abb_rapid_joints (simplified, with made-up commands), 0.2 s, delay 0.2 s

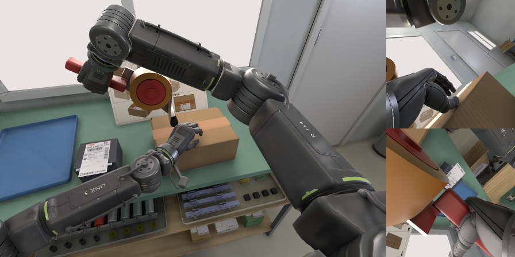R joints 90 21 -67 85 67 -74 -97, 650 -13 1114, 94 4 -33, -28 60 -75, 15, tips -15 -2 99, 18 25 67, 4 25 66, -7 22 65, -16 26 66. L joints 64 10 -88 94 -27 -23 92, 496 -227 941, 40 -68 -61, -31 53 -79, 10, tips 15 -30 102, 18 -52 105, 3 -53 105, -11 -53 102, -23 -55 92. Torso joints 666. Base. Head -26 41. Camera 127 -36 1344, 68 -32 -66, -43 -90 0
T_ROB_R: MoveAbsJ [90.2,20.8,-66.7,84.6,66.5,-73.9,-96.7], v10, fine, tool0;
T_ROB_R: g_MoveTo 14.6;
T_ROB_R: Set_thumb [-14.6,-2.4,98.7];
T_ROB_R: Set_index [18.3,25.0,66.5];
T_ROB_R: Set_middle [4.5,24.8,66.0];
T_ROB_R: Set_ring [-6.7,22.4,65.1];
T_ROB_R: Set_little [-16.1,26.0,66.2];
T_ROB_L: MoveAbsJ [64.0,10.2,-88.2,93.6,-26.9,-23.4,91.6], v10, fine, tool0;
T_ROB_L: g_MoveTo 10.4;
T_ROB_L: Set_thumb [14.8,-29.6,102.5];
T_ROB_L: Set_index [17.5,-52.1,105.0];
T_ROB_L: Set_middle [2.9,-53.1,105.0];
T_ROB_L: Set_ring [-10.9,-53.4,102.3];
T_ROB_L: Set_little [-23.2,-54.9,91.8];
Set_torso [665.8];
Set_base [0.0,0.0,0.0];
Set_head [-25.5,41.4];

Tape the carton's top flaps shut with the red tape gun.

T_ROB_R: MoveAbsJ [97.6,14.1,-77.8,76.0,71.6,-74.3,-97.9], v300, fine, tool0;
T_ROB_R: g_MoveTo 10.5;
T_ROB_R: Set_thumb [-13.8,3.2,99.8];
T_ROB_R: Set_index [18.3,24.6,64.6];
T_ROB_R: Set_middle [4.5,25.6,61.8];
T_ROB_R: Set_ring [-6.8,22.0,59.2];
T_ROB_R: Set_little [-13.1,24.9,59.9];
T_ROB_L: MoveAbsJ [62.4,9.8,-87.7,92.0,-28.6,-22.3,91.8], v40, fine, tool0;
T_ROB_L: g_MoveTo 41.7;
T_ROB_L: Set_thumb [8.0,1.6,103.8];
T_ROB_L: Set_index [17.6,-52.0,105.3];
T_ROB_L: Set_middle [2.9,-53.6,104.7];
T_ROB_L: Set_ring [-10.9,-53.3,102.4];
T_ROB_L: Set_little [-22.7,-54.7,91.7];
Set_torso [667.3];
Set_base [-0.1,0.0,0.0];
